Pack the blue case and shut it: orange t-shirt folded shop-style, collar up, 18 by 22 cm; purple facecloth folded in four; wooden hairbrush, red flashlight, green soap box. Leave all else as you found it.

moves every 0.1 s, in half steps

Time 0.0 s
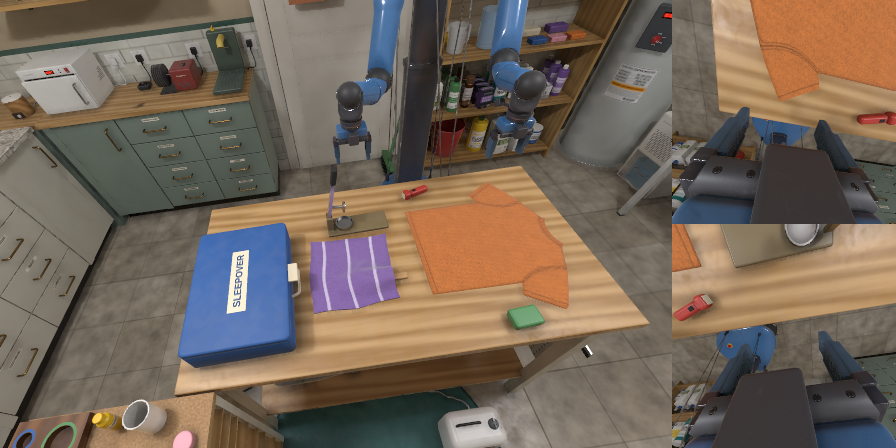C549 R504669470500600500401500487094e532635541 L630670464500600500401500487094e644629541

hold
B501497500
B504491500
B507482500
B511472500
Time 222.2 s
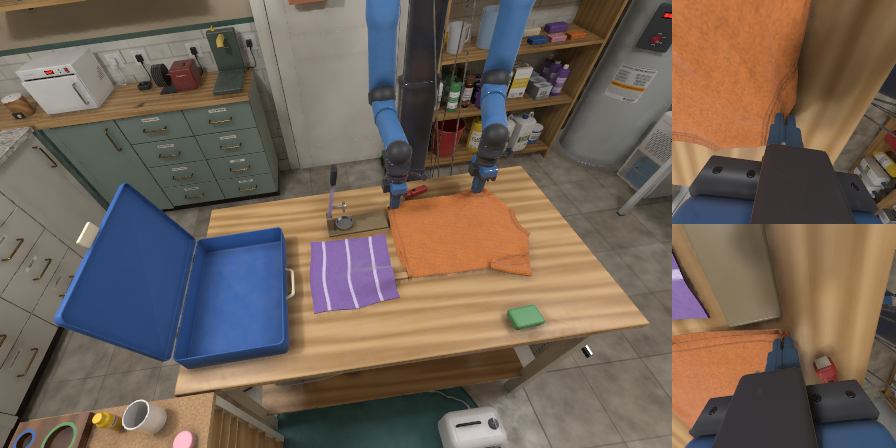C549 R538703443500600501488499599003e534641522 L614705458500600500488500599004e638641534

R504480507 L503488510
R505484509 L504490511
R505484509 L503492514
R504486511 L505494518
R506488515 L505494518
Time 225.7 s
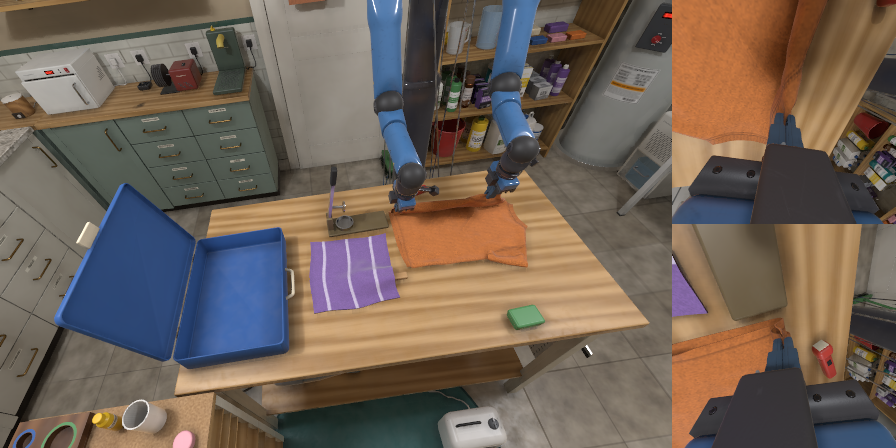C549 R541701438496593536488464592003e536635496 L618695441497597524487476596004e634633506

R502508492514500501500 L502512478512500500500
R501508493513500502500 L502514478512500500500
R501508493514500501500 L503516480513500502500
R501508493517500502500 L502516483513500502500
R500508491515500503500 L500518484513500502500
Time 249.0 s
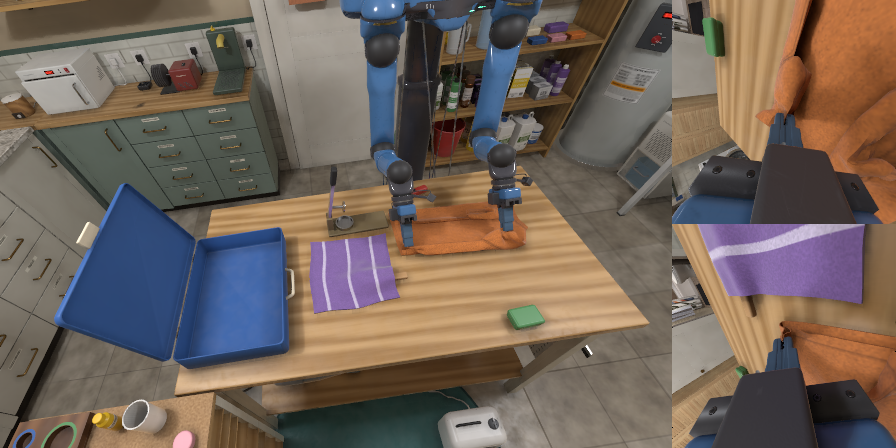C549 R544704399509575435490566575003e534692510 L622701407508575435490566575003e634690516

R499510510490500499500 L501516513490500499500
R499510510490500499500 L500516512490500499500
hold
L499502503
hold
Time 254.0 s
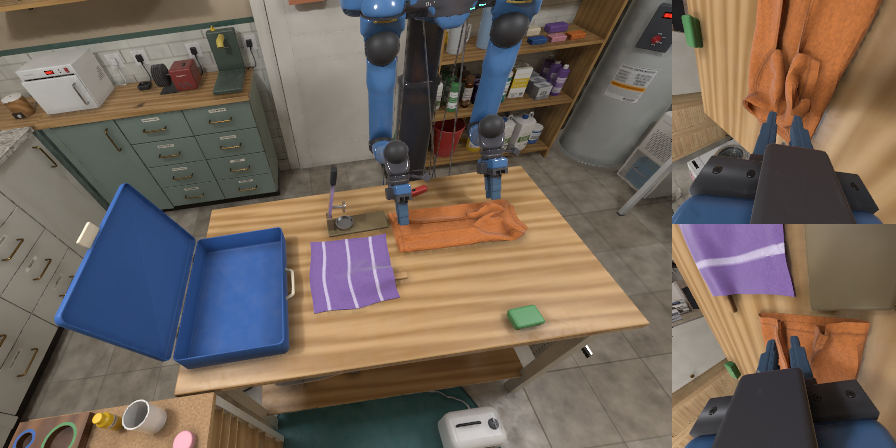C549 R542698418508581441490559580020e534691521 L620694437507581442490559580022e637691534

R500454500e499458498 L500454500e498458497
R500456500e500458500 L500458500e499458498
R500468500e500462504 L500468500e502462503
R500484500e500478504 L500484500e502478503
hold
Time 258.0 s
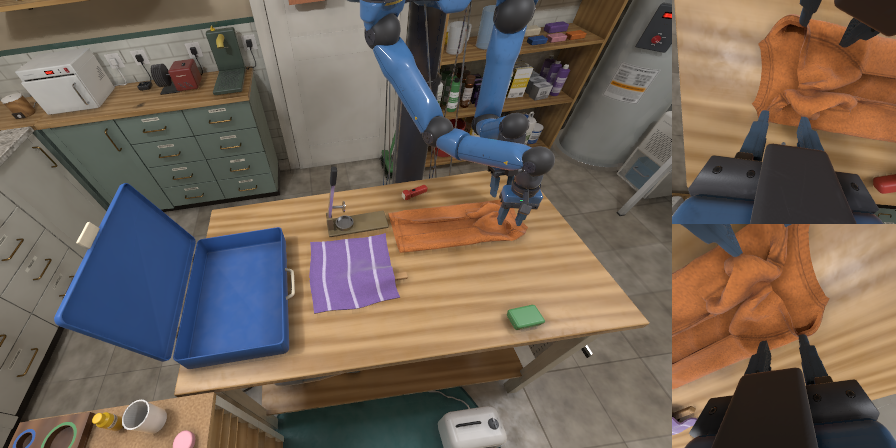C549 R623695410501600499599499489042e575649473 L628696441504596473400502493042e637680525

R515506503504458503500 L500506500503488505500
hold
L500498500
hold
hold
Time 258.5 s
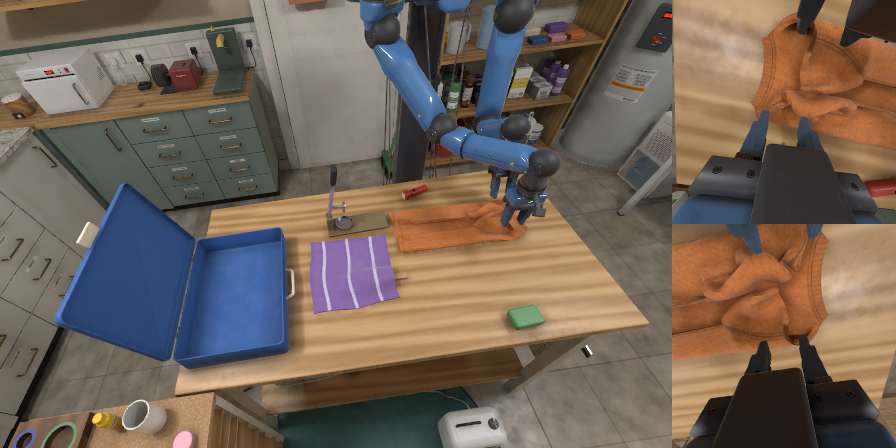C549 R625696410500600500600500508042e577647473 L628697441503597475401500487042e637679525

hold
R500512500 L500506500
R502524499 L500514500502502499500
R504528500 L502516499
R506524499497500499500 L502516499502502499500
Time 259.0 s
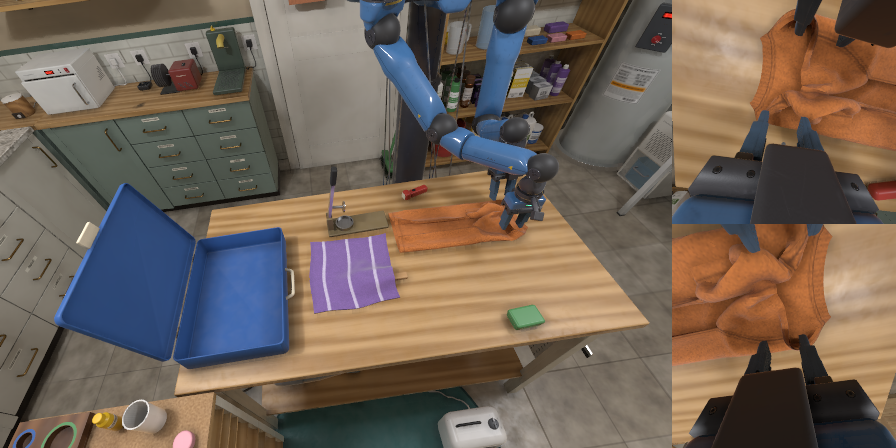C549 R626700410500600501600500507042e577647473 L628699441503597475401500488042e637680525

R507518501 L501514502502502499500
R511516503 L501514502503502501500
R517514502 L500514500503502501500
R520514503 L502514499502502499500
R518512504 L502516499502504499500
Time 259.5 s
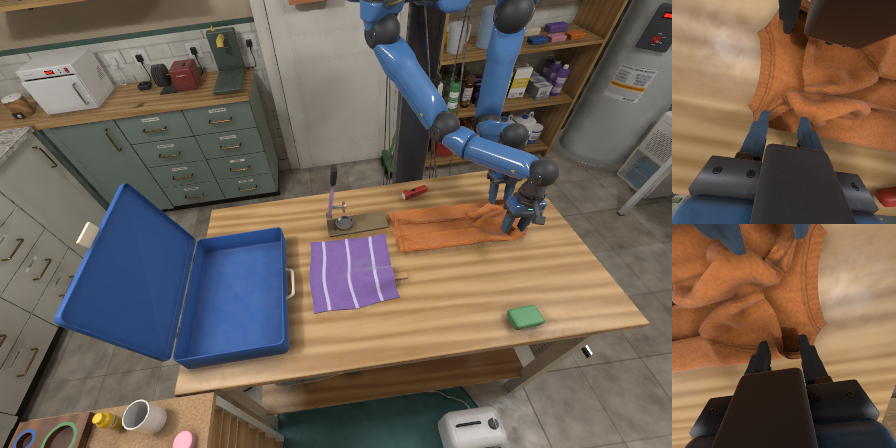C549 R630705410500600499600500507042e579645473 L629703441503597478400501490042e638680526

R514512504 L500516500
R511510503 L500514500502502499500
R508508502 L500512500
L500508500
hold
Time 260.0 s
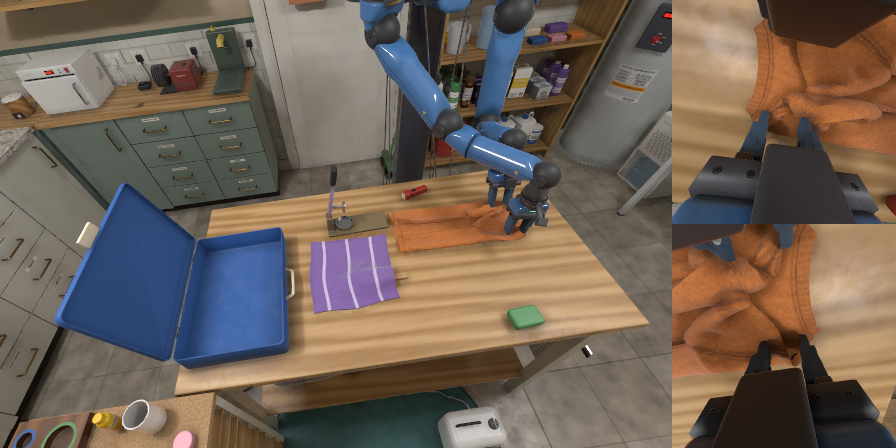C549 R632708411500600499600500507042e581644472 L629707441503598479400502492042e638680527

R500500500 L500500500501500502500
hold
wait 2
R500500500
R500502500 L500502500
R500504500
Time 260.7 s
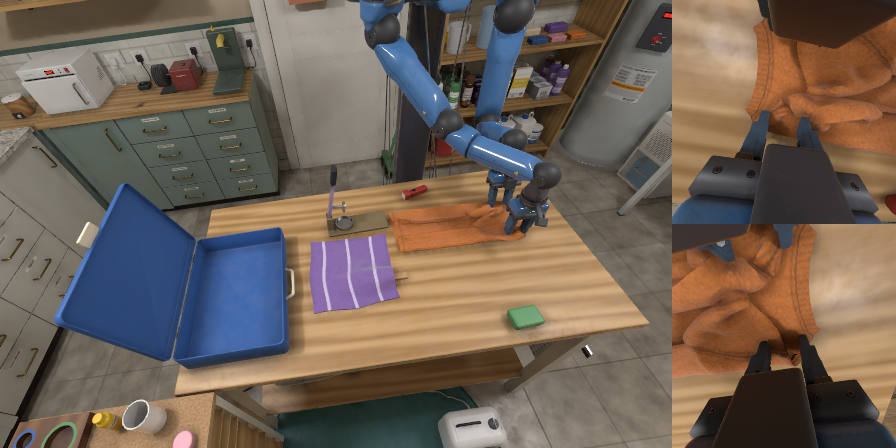C549 R632708411500600499600500507042e581644472 L629707441503598479400501492042e638680526

L500502500
R500502500 L500502500
L500504500
R500502500
R500502500 L500502500
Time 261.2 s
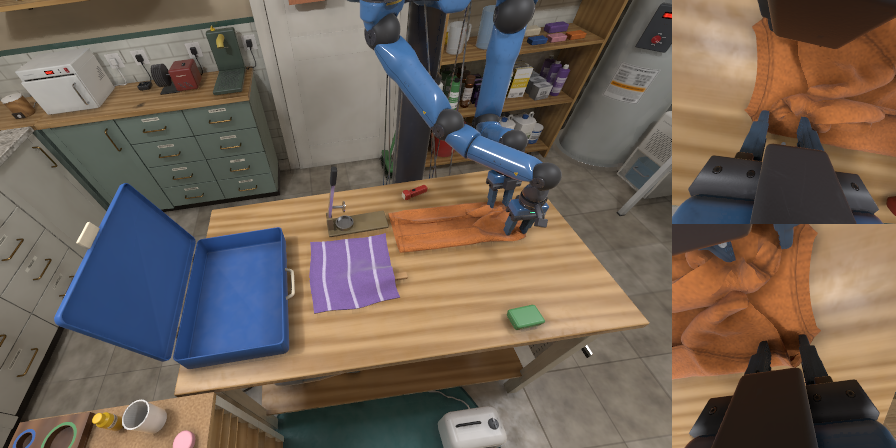C549 R632709411500600499600500507042e581643472 L629708441503598479400501492042e638680527

R500502500 L500504500
R500504500
hold
hold
hold
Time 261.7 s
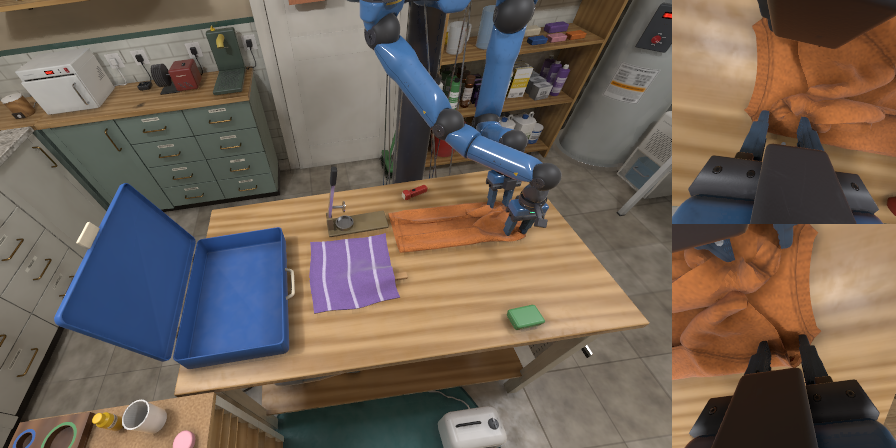C549 R632709411500600499600500507042e581643472 L629708441502598479400501492042e638680527

R498504501500500504500 L499504498
R498504501499500510500 L499506498
R500504500
R500504500
R500504500501500502500
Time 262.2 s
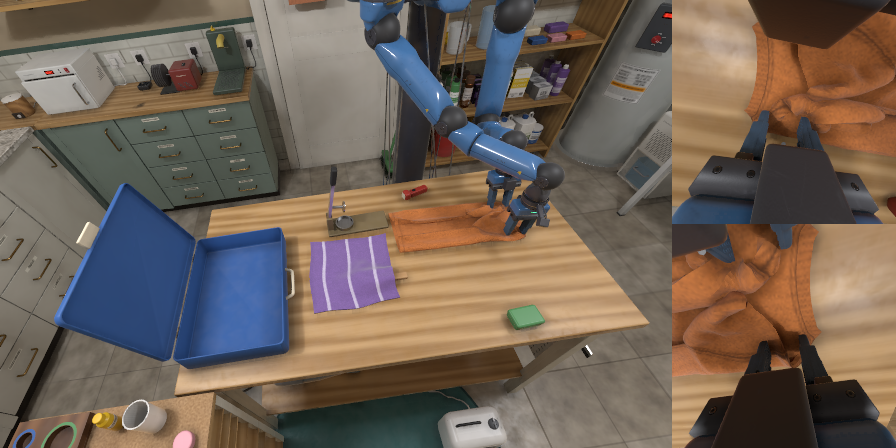C549 R632709411496600499600505507042e583641472 L629708441503598479400501492042e638680527

R500506500501500502493 L500506500500500500493
L502506499
L501506497500500500493
R500506500500500500504
L500506500
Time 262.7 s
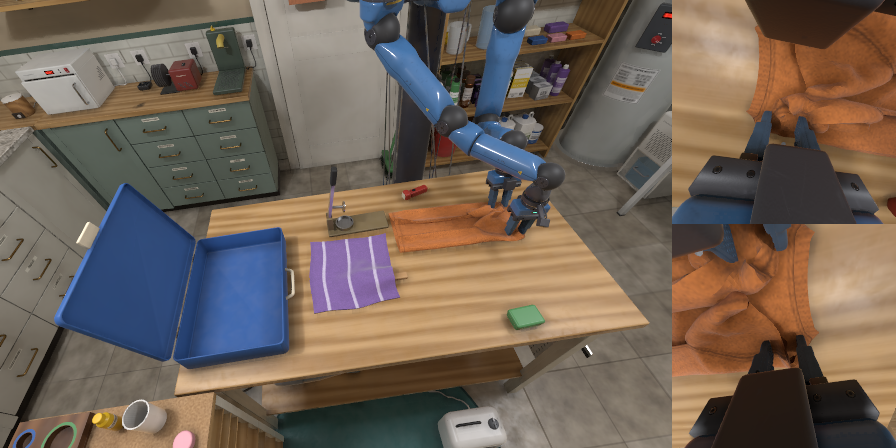C549 R632709411495600499600505507035e583640471 L629708441503598479400501492035e638680527

hold
R498508501500500500493 L502506499502500499494
hold
R498506501501500502500
R500506500501500502504
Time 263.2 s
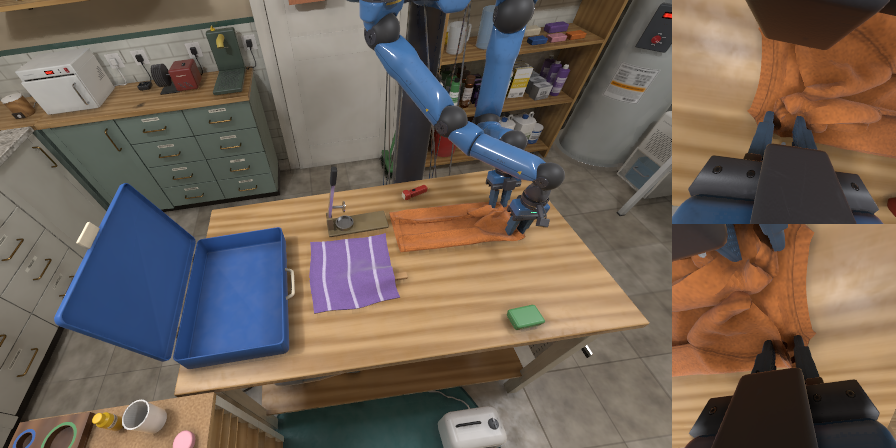C549 R632709411495600499600505507029e583641471 L629708441503598479400501492030e638680526

R500508500
hold
R500506500500500500493 L499506498500500500493
hold
L502508499
R500506500500500500504 L502506499500500500504
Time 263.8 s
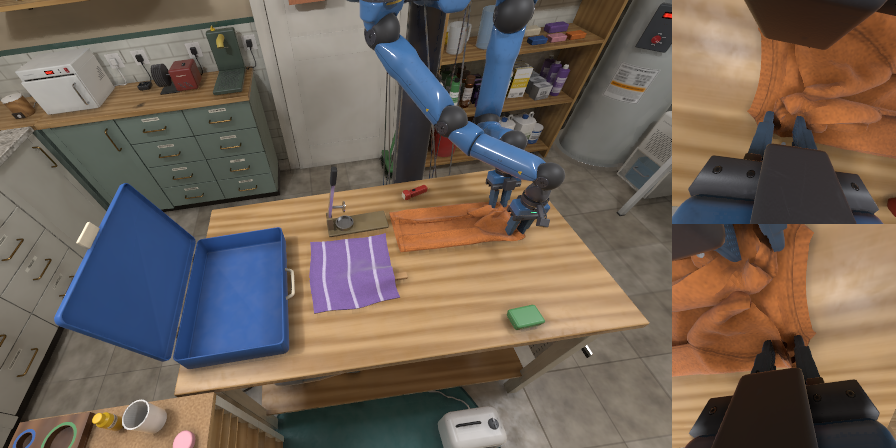C549 R632709411495600499600505507030e583641471 L629708441503598479400501492026e638680526

R500508500
hold
R500506500501500502490
hold
R500508500500500500493 L500508500500500500493
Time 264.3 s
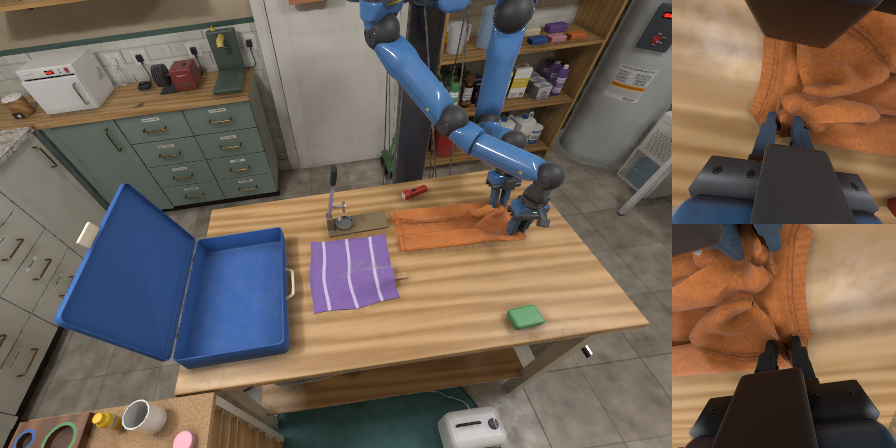C549 R632709411495600499600505507016e583640471 L629708441503598479400501492024e638680527

hold
R500506500502500499503 L502506499
hold
R500508500500500500493 L502506499502500499494
hold
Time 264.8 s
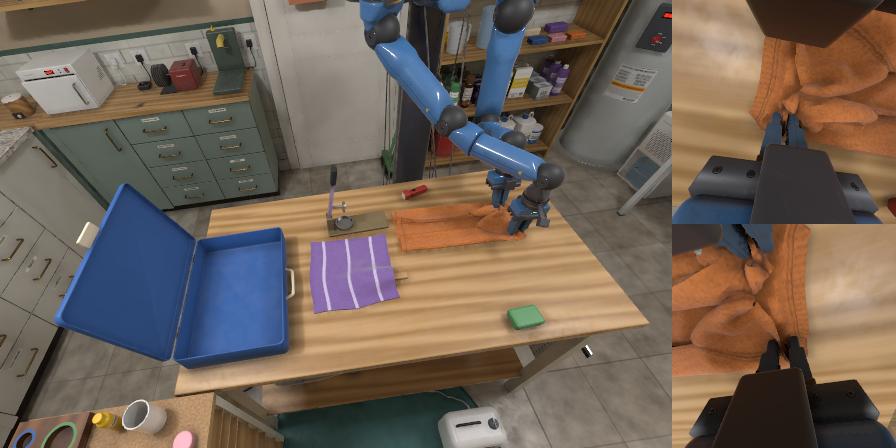C549 R632709411495600498600505507018e583640471 L629708441503598479400501492012e638680527

hold
hold
R500506500501500502496 L502508499500500500496
hold
L502506499500500500495
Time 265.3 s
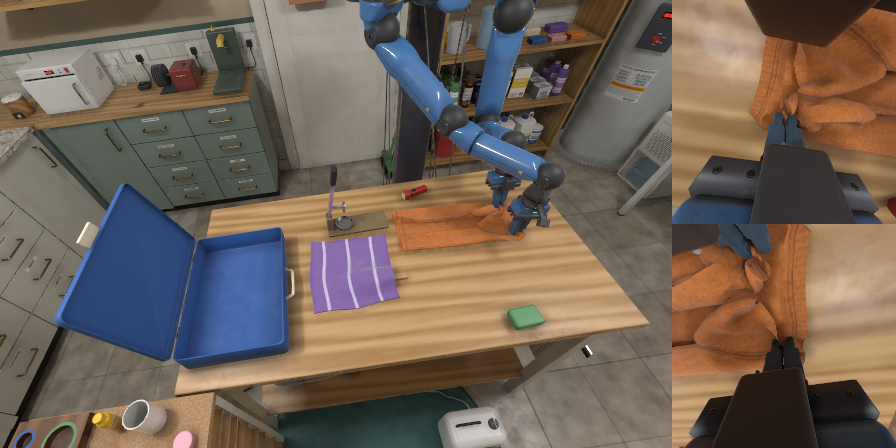C549 R632709411495600498600505507007e583640471 L629709441503598479400501492004e638680527

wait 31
L502508499
hold
L502506499
hold
hold
hold
hold
hold
hold
hold
hold
hold
hold
hold
hold
hold
hold
hold
hold
hold
hold
hold
hold
hold
R501506502502500499497
hold
hold
hold
hold
hold
hold
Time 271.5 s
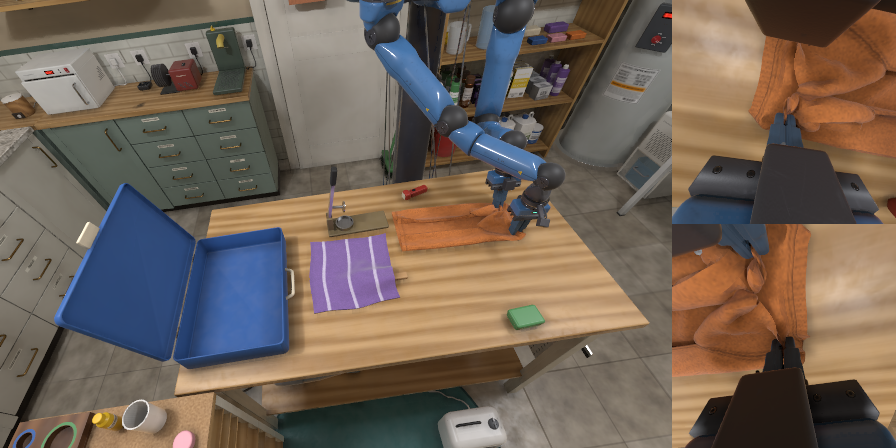C549 R632709411495600499600505507007e583640471 L629709441503598479400501492003e638680527

hold
hold
hold
hold
R500504500500500500497 L502504499
R500492500e498488501 L502492499e501486502
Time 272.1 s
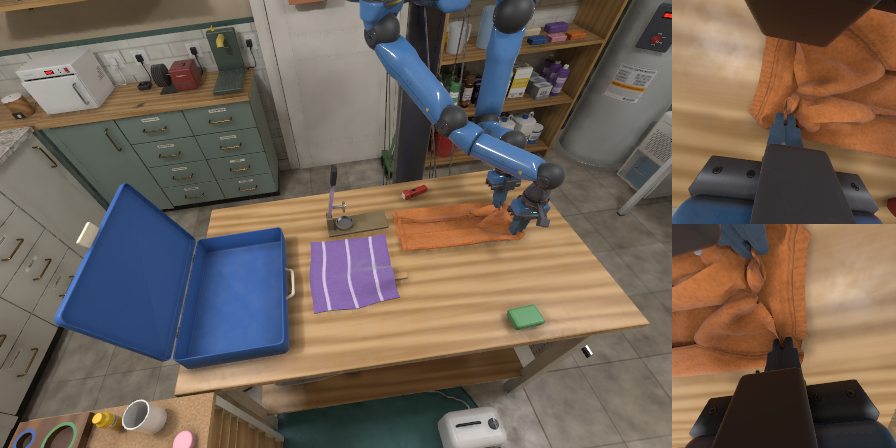C549 R632709411495600499600505507004e583640471 L629708441503598479400501492003e638680527

R498476501e500470500 L502476499e501468502
R498460501e500458500 L500460500e500458500
R499448503e500458500 L499448503e500456496
R499444503e500458500 L499446503e500456496
R501452502e500458500 L500452500e501458497
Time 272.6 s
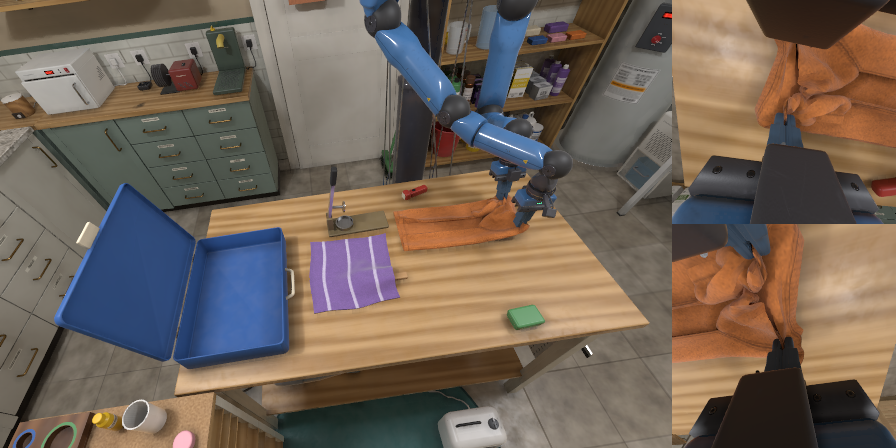C549 R632697411495600499600505507004e583631472 L629697441503598479400501492003e638669526

R500460500e502458499 L500458500e499460498
R500464500e502458499 L500464500e500460500
R500460500e500458500 L500462500e500460500
R500458500e500458500 L500460500e499460498
R500460500e502458499 L500460500e500460500
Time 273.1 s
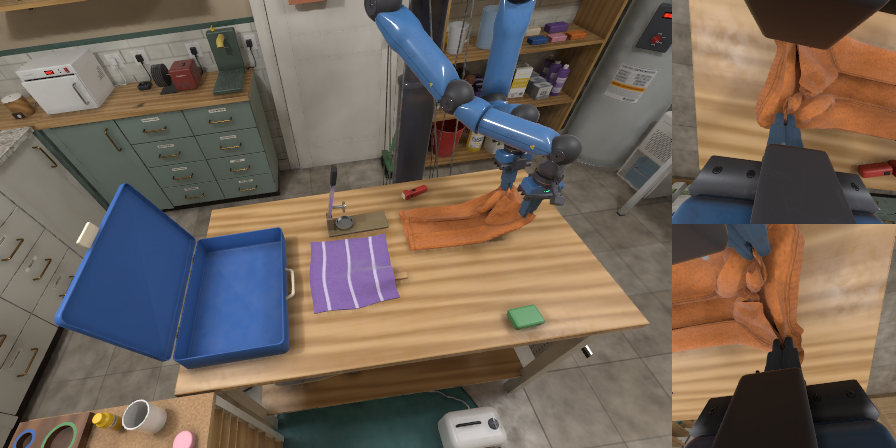C549 R632686411495600499600505507004e583619472 L629686440503598479400501492003e638658526

R500468500e502456499 L500468500e501460502
R500482500e502466499 L500482500e500470504
hold
hold
R500498500
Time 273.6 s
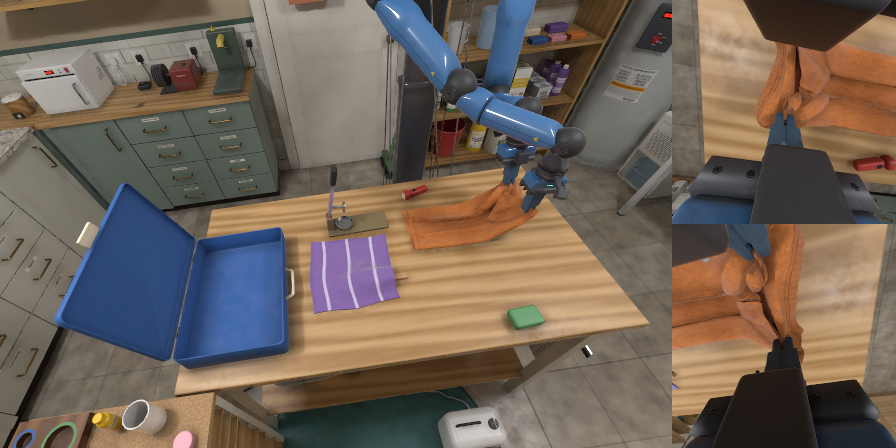C549 R632682411495600499600505507004e583612471 L629682440503598479400501492003e638652527

hold
L499498503
hold
B500498500
B500489500
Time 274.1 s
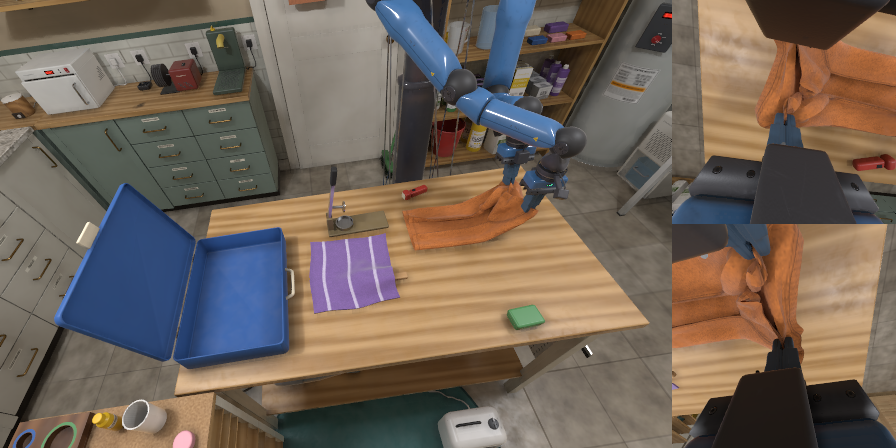C549 R632682411495600499600505507004e583613471 L629682441503598479400501492003e638652527

B499476500
B499464500
B499454500
B499449500
B498448499
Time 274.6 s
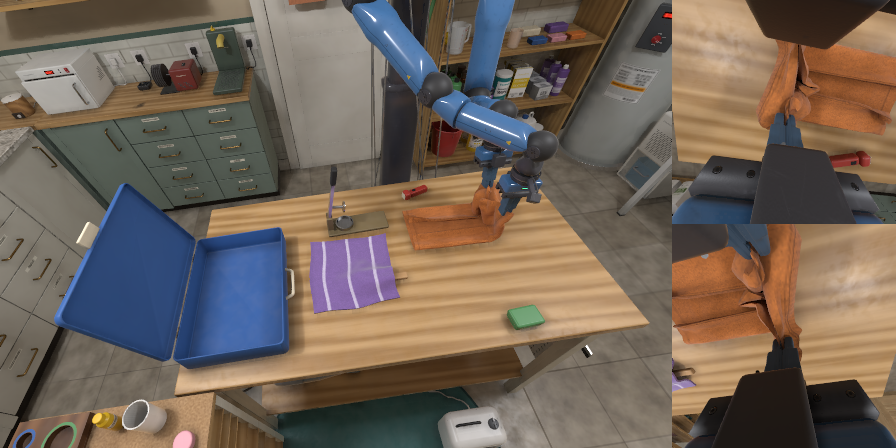C549 R615682409495600499600505507004e562613469 L611682439503598479400501492003e617652525

B499453499
B499461500
B499473501
B499486500
hold
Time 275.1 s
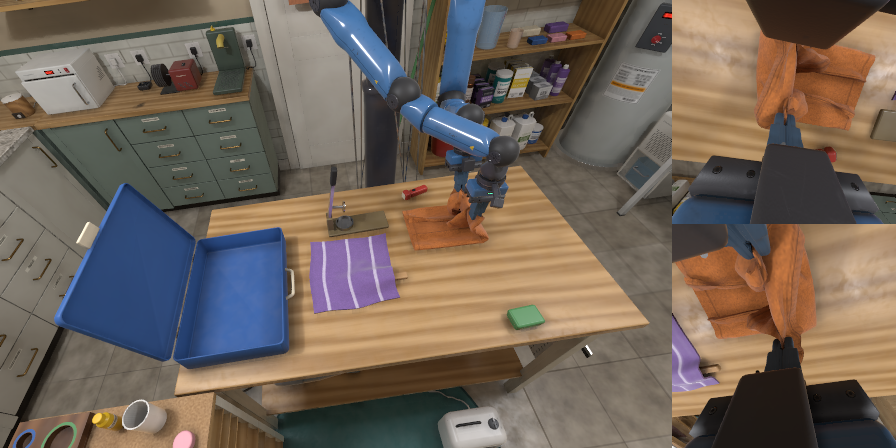C549 R592682407496600499600504507004e543613468 L588681436503598479400502492003e599652523

hold
hold
hold
hold
hold
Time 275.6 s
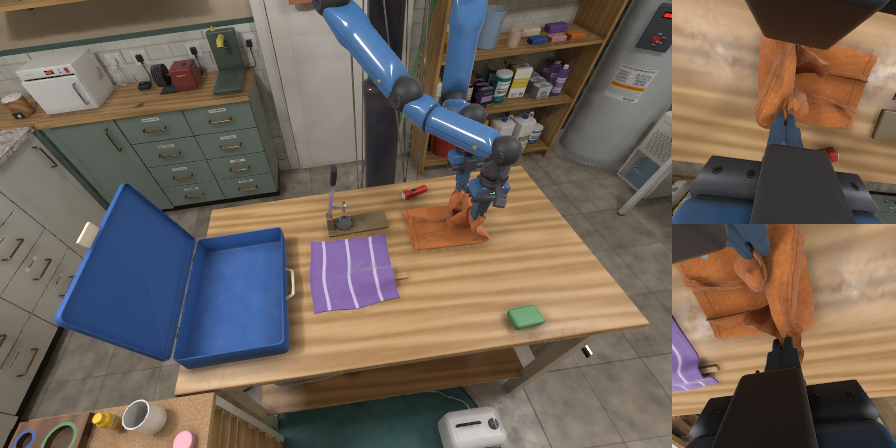C549 R593682407495600499600505507004e544613468 L590682437503598479400501492003e599652523

hold
hold
hold
hold
hold
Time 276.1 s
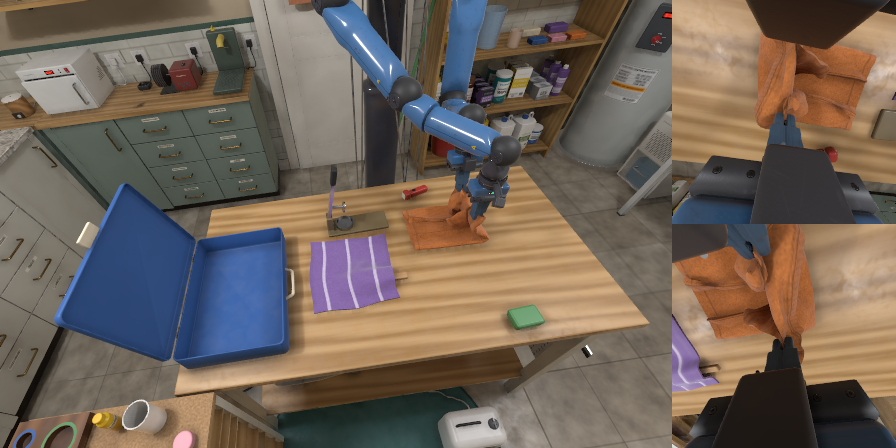C549 R593682407495600499600505507004e544613468 L590682437503598479400501492003e599652523

hold
hold
hold
hold
R488504500501500497500 L491504500499500498500
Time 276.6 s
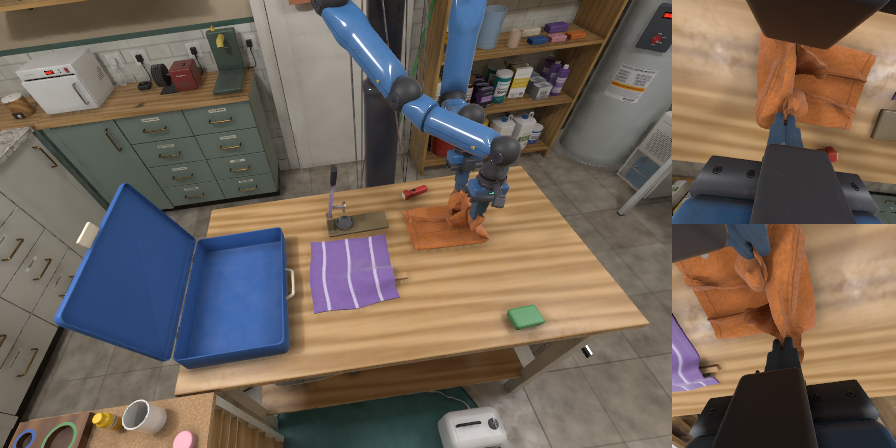C549 R593682407495600499600505507004e544613468 L589682437503598479400501492003e599652523

R476510498501500493500 L481510499497500495500
R471512498502500492500 L478514498498500492500
R471512498502498492500 L478512498498500492500
R476514498501498493500 L479512500496498493500
R477514497501500493500 L482514501497498495500
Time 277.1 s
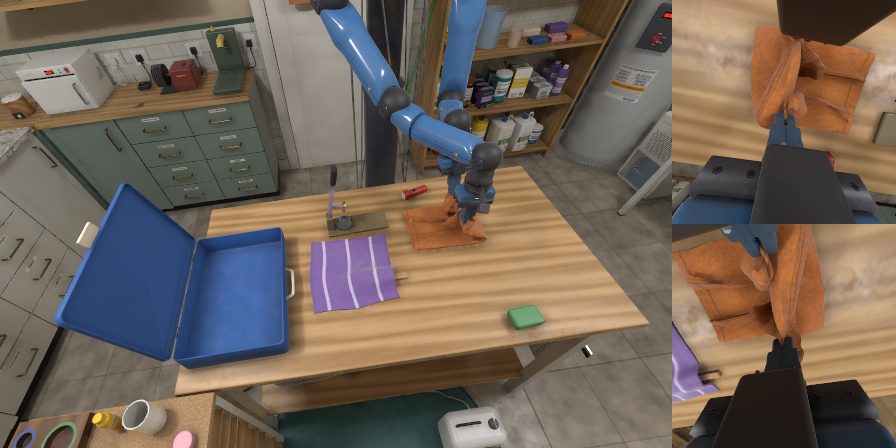C549 R586685406502600500600498507004e536621470 L584685436509597476401507492003e597652524

R478514498501500493500 L484516500497500495500
R478516498502498492500 L484516500497500495500
R478514498502500492500 L484516500499500494500
R478514498501500493500 L484514500498500492500
R480516497501500493500 L484516500498498492500
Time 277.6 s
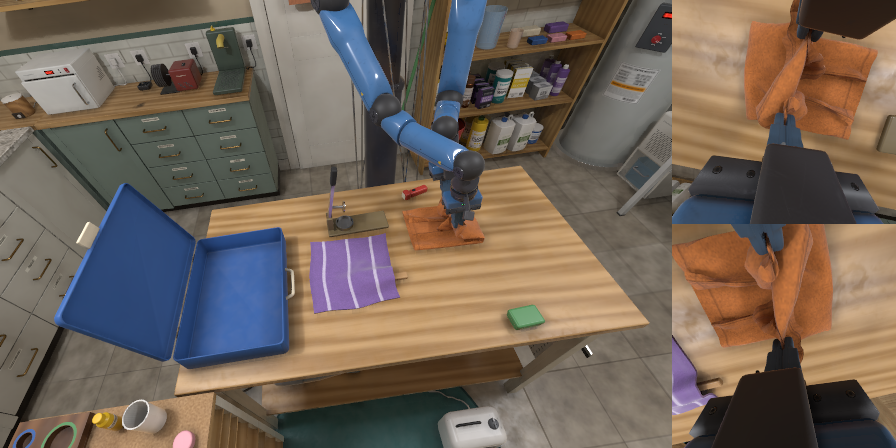C549 R580689406509600501599491507004e530627471 L580690436515595474401513491003e596652525

R481518499501500493500 L487518501499498494500
R484516500500500491500 L487518501497500495500
R484518500501500493500 L487518501497500495500
R484520500501500493500 L487518501499500494500
R481520499501500493500 L488518500498500492500
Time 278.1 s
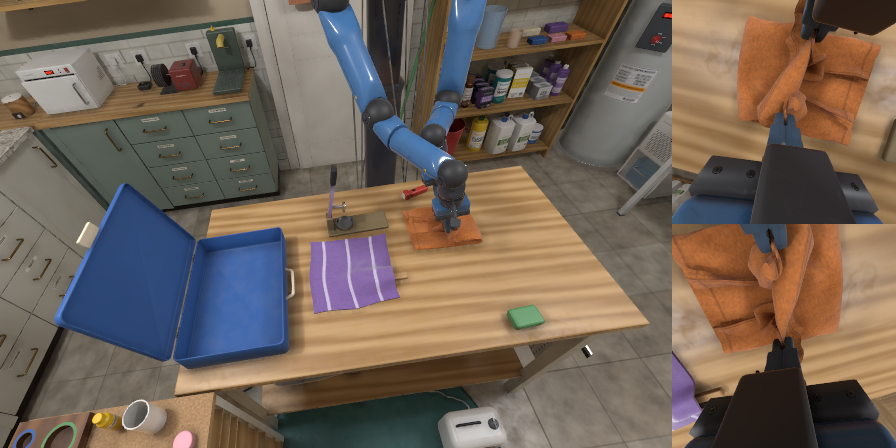C549 R576694406516599502598484507004e525630473 L576694436520594473402518490003e595652524

R483520498501500493500 L489520501498498492500
R486520499501498493500 L489522501499498494500
R487522501501500493500 L489522501499500494500
R489522501501500493500 L491520500499500494500
R493512499 L494512501
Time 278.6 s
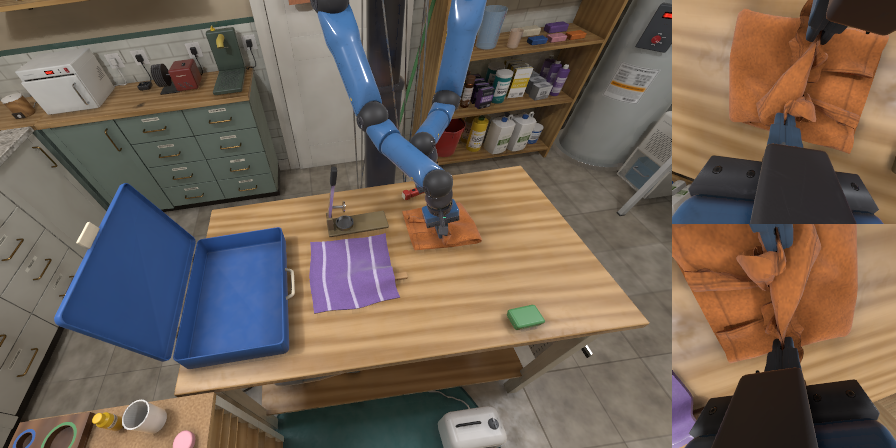C549 R571701406523597503597477507004e521633474 L573701436527592471404525489003e593652524

R497502499501500497500
hold
hold
R500500500499500503516 L500500500499500503517
R497498499498500505536 L499500498498500505537
